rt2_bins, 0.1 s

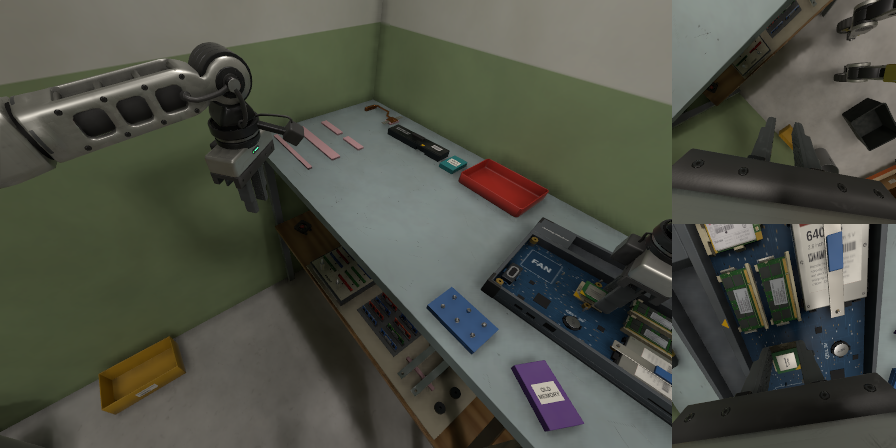R 338 -464 890, 0 0 -100, -63 77 -1, 34. L 500 130 977, 1 -1 -100, -95 32 -1, 24. Base. Camera 120 -2 1310, 69 -2 -72, -3 -100 0

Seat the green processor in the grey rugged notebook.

0 128 128 127 128 128 128 199 128 128 128 128 128 128 199 128 128 128
